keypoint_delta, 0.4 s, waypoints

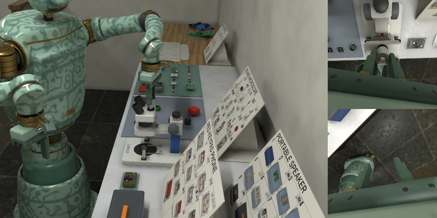R -337 588 844, 0 100 0, -45 0 -89, 53. L -32 582 1253, 1 100 0, -30 0 -95, 29. Base. Camera 826, 1 44 90, 100 -3 0

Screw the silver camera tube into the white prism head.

R500500500502500504498500496 L500507500510500528492500473
